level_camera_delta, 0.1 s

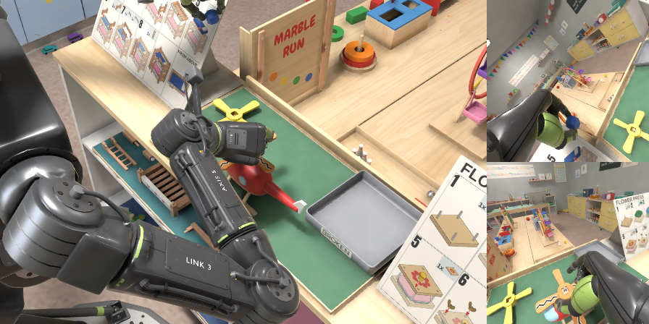R 9 825 827, 6 76 65, 100 -1 -8, 37, tips 15 11 125, 15 82 125, 6 44 74, -10 40 66, -21 39 60. L -68 721 1095, 27 94 20, -94 31 -16, 13, tips 15 -27 124, 15 -65 126, 6 -45 63, -10 -43 56, -22 -41 51. Base. Camera 994, 0 73 68, 100 0 0

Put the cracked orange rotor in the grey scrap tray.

R500508499500500500499t500500500i500500500m500499500r500500500l500500500 L500500500500500500487t501491498i501510497m500500500r500500499l500500500 B500500500
